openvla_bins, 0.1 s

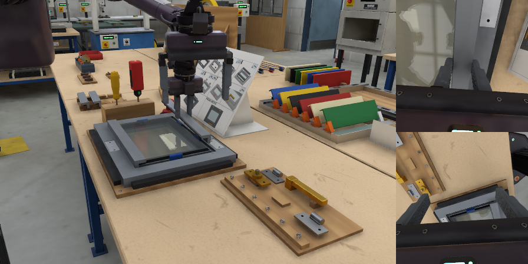R -4 -74 678, 0 93 37, -98 7 -17, 110. L -47 -59 1108, -4 91 40, 90 -14 41, 30. Base. Camera 452, 0 -93 -37

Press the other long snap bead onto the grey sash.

128 128 128 128 128 128 255 128 128 128 128 128 128 42 128 128 128
